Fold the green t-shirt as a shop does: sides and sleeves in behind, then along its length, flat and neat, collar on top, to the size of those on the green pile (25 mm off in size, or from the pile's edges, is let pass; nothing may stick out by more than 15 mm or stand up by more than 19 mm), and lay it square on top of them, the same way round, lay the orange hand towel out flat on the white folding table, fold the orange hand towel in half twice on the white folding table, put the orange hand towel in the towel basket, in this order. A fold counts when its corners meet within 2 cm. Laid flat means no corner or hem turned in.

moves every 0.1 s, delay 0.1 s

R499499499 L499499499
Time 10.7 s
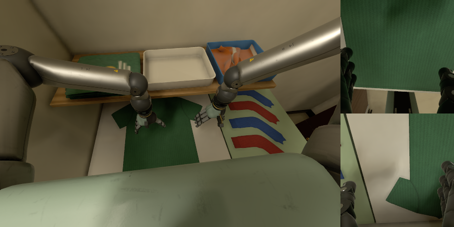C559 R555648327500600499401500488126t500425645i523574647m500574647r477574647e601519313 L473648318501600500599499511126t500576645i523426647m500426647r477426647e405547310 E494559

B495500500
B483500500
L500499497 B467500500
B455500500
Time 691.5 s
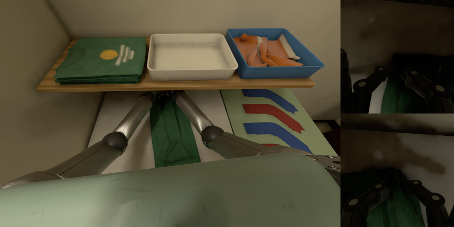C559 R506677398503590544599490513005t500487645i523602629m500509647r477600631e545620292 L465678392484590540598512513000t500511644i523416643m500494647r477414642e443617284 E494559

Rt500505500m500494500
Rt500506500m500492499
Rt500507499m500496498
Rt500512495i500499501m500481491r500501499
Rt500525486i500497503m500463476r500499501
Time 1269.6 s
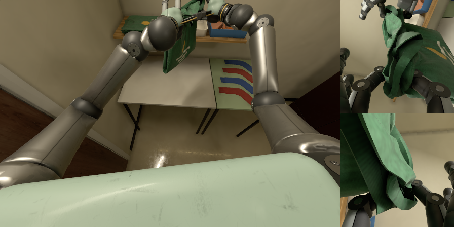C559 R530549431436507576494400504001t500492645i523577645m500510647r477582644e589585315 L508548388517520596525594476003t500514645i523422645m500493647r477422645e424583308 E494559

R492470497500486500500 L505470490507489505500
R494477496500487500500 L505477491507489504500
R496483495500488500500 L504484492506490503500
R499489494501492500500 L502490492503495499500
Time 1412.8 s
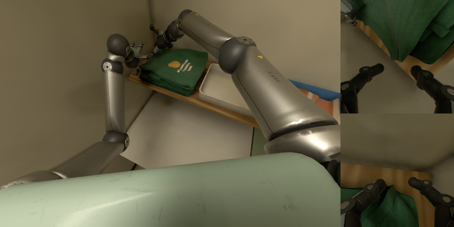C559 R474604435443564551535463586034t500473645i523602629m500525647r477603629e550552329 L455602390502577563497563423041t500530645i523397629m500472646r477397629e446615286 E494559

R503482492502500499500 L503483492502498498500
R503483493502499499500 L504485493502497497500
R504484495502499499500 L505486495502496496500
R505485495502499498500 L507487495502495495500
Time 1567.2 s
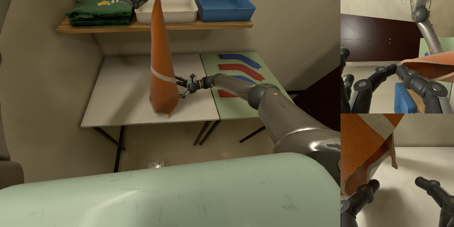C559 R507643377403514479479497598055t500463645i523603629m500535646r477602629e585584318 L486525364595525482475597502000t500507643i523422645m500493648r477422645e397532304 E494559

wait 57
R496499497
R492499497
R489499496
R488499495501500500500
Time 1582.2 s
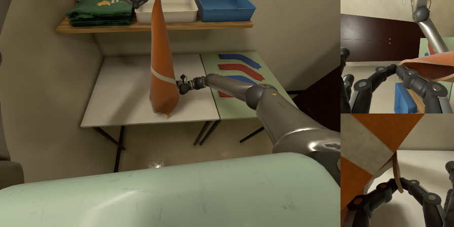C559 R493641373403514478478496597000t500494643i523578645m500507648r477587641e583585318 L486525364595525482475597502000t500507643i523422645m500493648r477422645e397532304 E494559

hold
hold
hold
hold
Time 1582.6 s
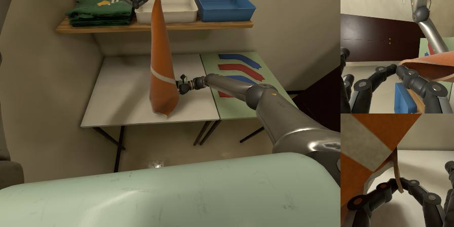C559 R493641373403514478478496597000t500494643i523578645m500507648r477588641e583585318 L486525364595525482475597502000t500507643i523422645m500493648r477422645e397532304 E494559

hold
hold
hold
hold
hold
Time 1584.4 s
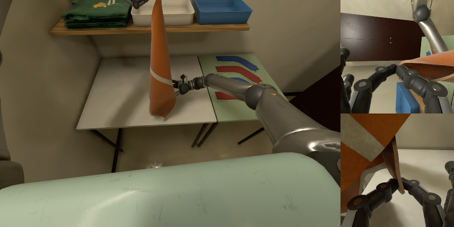C559 R493640375403514478478496597000t500494643i523578645m500507648r477588641e584585320 L487525365595524483476597502000t500507643i523422645m500493648r477422645e400532306 E494559

B524468497
B515481499
hold
hold
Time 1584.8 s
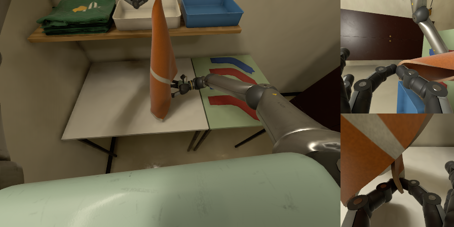C559 R492641372403513478477497597000t500494643i523578645m500507648r477588641e581585316 L486525363595525482475597502000t500507643i523422645m500493648r477422645e394532302 E494559

L495499495500500499500
hold
hold
hold
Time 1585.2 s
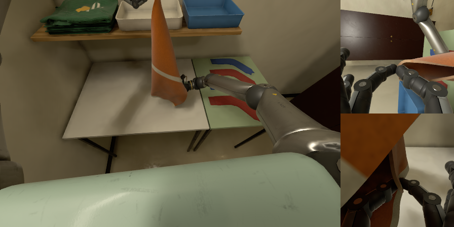C559 R493641374403514478478496597000t500494643i523578645m500507648r477588641e584585319 L486525364595524482476597502000t500507643i523422645m500493648r477422645e398532305 E494559

hold
hold
hold
hold
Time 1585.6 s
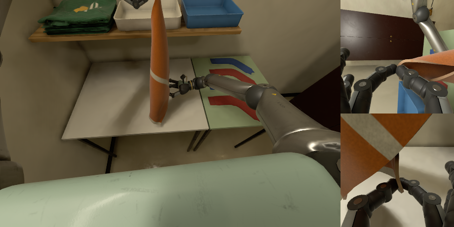C559 R493641373403514478477496597000t500494643i523578645m500507648r477588641e583585318 L486525364595524482476597502000t500507643i523422645m500493648r477422645e397532304 E494559

hold
hold
hold
hold
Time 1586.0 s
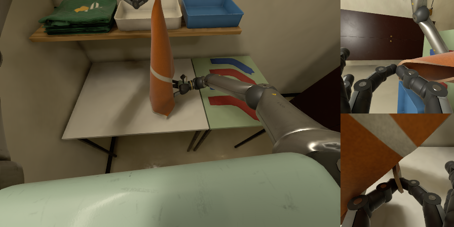C559 R493641373403514478478496597000t500494643i523578645m500507648r477588641e583585318 L486525364595524482476597502000t500507643i523422645m500493648r477422645e397532304 E494559

hold
hold
hold
hold
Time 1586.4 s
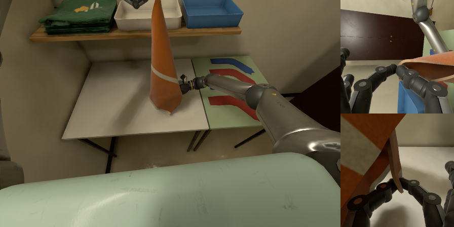C559 R493641373403514478478496597000t500494643i523578645m500507648r477588641e583585318 L486525364595524482476597502000t500507643i523422645m500493648r477422645e397532304 E494559

hold
hold
hold
hold
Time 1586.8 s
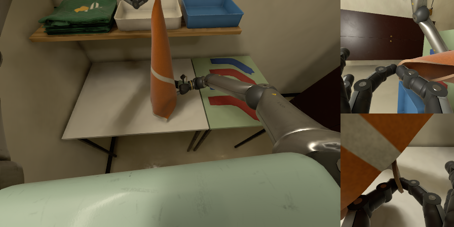C559 R493641373403514478478496597000t500494643i523578645m500507648r477588641e583585318 L486525364595524482476597502000t500507643i523422645m500493648r477422645e397532304 E494559

hold
hold
hold
hold
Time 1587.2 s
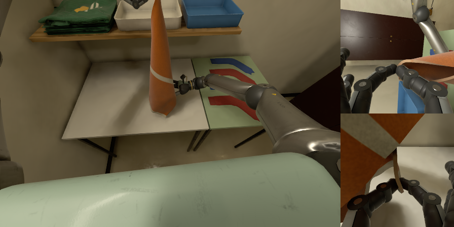C559 R493641373403514478478496597000t500494643i523578645m500507648r477588641e583585318 L486525364595524482476597502000t500507643i523422645m500493648r477422645e397532304 E494559

hold
hold
hold
hold
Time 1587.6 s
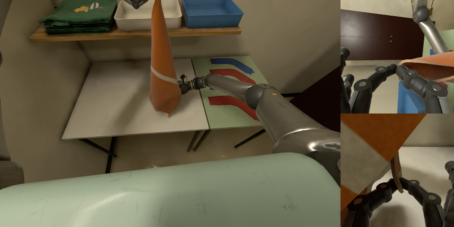C559 R493641373403514478478496597000t500494643i523578645m500507648r477588641e583585318 L486525364595524482476597502000t500507643i523422645m500493648r477422645e397532304 E494559

hold
hold
hold
hold
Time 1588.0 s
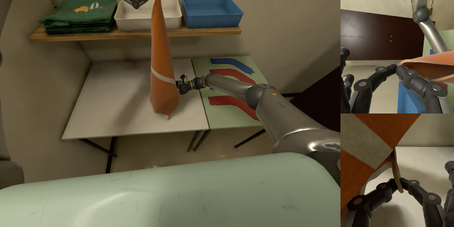C559 R493641373403514478478496597000t500494643i523578645m500507648r477588641e583585318 L486525364595524482476597502000t500507643i523422645m500493648r477422645e397532304 E494559

hold
hold
hold
hold
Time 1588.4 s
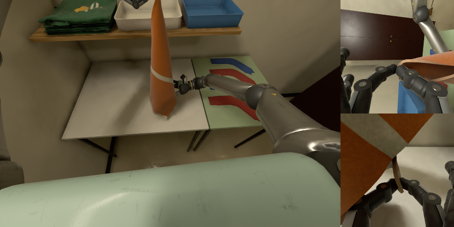C559 R493641373403514478478496597000t500494643i523578645m500507648r477588641e583585318 L486525364595524482476597502000t500507643i523422645m500493648r477422645e397532304 E494559

hold
hold
hold
hold
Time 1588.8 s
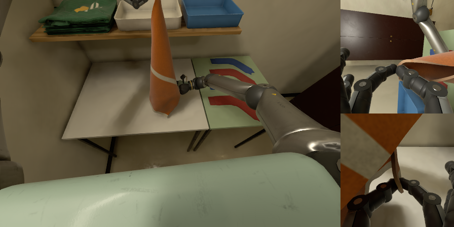C559 R493641373403514478478496597000t500494643i523578645m500507648r477588641e583585318 L486525364595524482476597502000t500507643i523422645m500493648r477422645e397532304 E494559

R508497501501502499500 L491501498500499500500
R515496504503504499500 L482504499500497500500e486502492
R519495506503505499500 L478506499500496500500e482503489
R517494505503505499500 L479506498500497500500
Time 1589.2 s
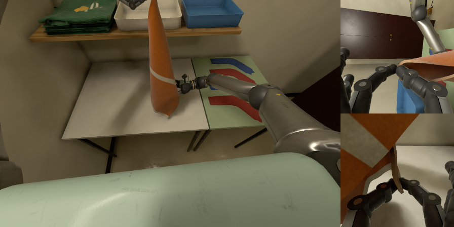C559 R496640375403515481480495598000t500494643i523578645m500507648r477588641e587584317 L482526364596524484476597501000t500507643i523422645m500493648r477422645e394533302 E494559

R517493505503505498500 L479507499500497500500
R517494505503505498500 L480509500501496500500
R516492505503505499500 L481509500501496500500
R515493505503506498500 L482509500500496500500
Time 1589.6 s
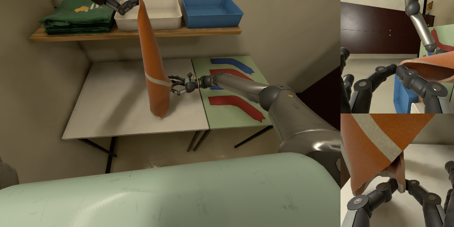C559 R504638378402518490488490599000t500494643i523578645m500508648r477588641e597583313 L472530365597524490476597500000t500507643i523422645m500493648r477422645e386537297 E494559

R514492504504505498500 L483509500500496500500
R513492503504504498500 L484509500500496500500
R512492502506502497500 L484509500500494500500
R512492502508501496500 L484509499500492500500
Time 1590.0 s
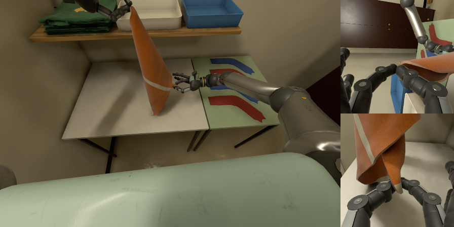C559 R509635380402521498494486599000t500494643i523578645m500507648r477588641e602581311 L465534366597524496476597499000t500507643i523422645m500493648r477422645e382540294 E494559

R512492503508500496500 L483510499500492500500
R510492502508499496500 L483510499500491500500
R510492502509499495500t500528481 L484511500500491501500
R510491502510499495500 L485512500500491501500
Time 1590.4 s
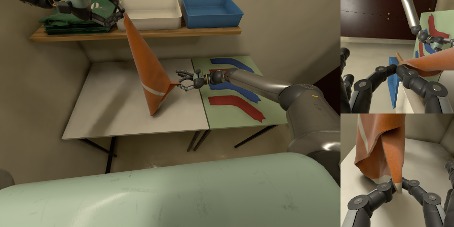C559 R514633382404527501494474596000t500495643i523578645m500507648r477588641e607576310 L458538367597524508476597496000t500507643i523422645m500493648r477422645e375547288 E494559

R511491502510499495500 L485511500500491500500
R510491501510499495500 L485512500500490500500
R509490501510500494500 L485513500500490501500
R508490500509499494500 L486513500500490501500
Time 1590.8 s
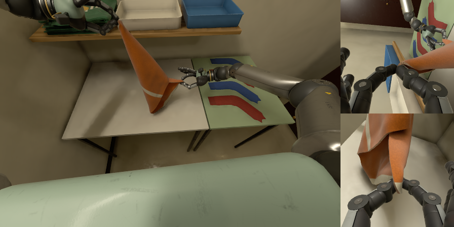C559 R519629383406534504490461591000t500495643i523578645m500507648r477588641e611571309 L451544368594525521476597492000t500507643i523422645m500493648r477422645e369553280 E494559

R509489501510499495500 L486513501500490501500
R508490501511499495500 L487514501500490500500
R509489501511499494500e507485497 L488514501501489500500
R507487501510499494500t500527482e506484497 L488515501501489501500
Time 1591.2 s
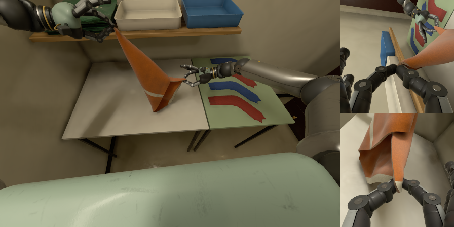C559 R523626384409540509485448584000t500496642i523578645m500507648r477588641e615566307 L445550369590526535476596488000t500507643i523422645m500493648r477422645e365558272 E494559

R508487501510499494500e506487496 L488514501500489501500t500473482m500544462
R508488500511499494500e506489496 L490514501500490501500t500474483m500545461
R509488501510502495500e509491492 L492514502500490500500e497510488
R510487501509505497500e512493489 L492514502500490500500m500545460e497509489
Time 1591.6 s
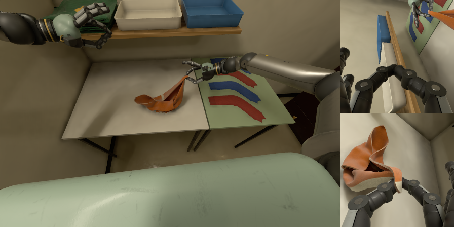C559 R526621385413547515479437575000t500496642i523578645m500507648r477588641e619560305 L440557370583527549477596484000t500503641i523422645m500495648r477422645e361561264 E494559

R511488501509507497500 L491515502500491500500
R510486501509507497500 L490514502500491500500
R509486500509507497500 L491514501500491500500t500477485i500503502m500543464r500503501
R509487500509507497500 L492514502500491500500t500483489i500507503m500536473r500507503
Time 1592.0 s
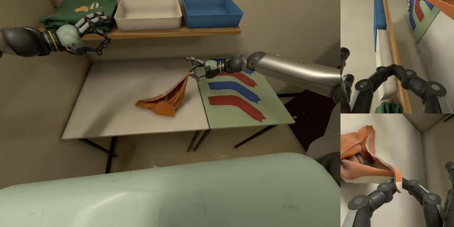C559 R530615386417548529482429568000t500496642i523578645m500507648r477588641e624557299 L436563372575527560480596481000t500503641i523422645m500495648r477422645e359564258 E494559

R509486500509507497500 L493515502500491500500t500489493i500507503m500528481r500507503
R508486501509507497500 L494514502501491501500t500495496i500507503m500519488r500507503
R507486501509507498500 L495514502501491501500t500501499i500507502m500509494r500507502
R507486500509507498500 L495514502500491500500t500504501i500500499m500503498r500500499
